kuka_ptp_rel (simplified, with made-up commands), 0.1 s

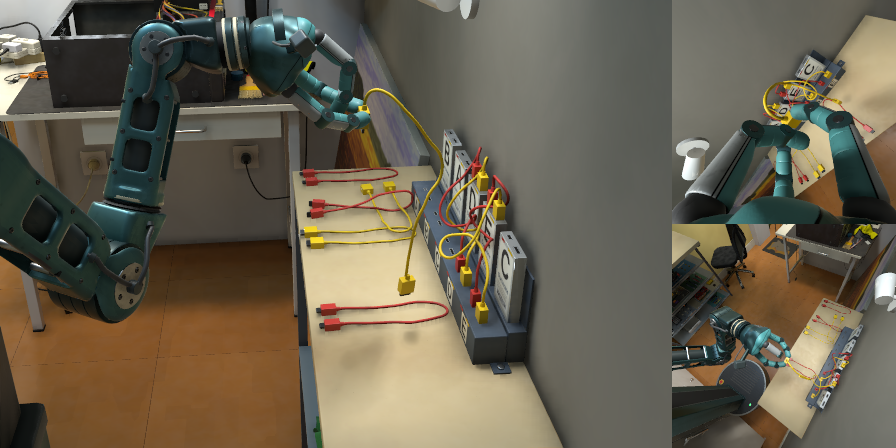R joints 33 29 124 -64 -71 -152, 369 -419 334, 0 -82 -57, 5 56 -82, 21, tips 0 22 125, 16 9 152, -14 8 150. Torso joints 620. Base. Camera -569 -280 688, 87 -10 -48, -12 -99 0

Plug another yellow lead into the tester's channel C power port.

PTP_REL {A1 -0.26, A2 -0.38, A3 -0.37, A4 -0.82, A5 1.10, A6 0.48}
GRIP(6.8)
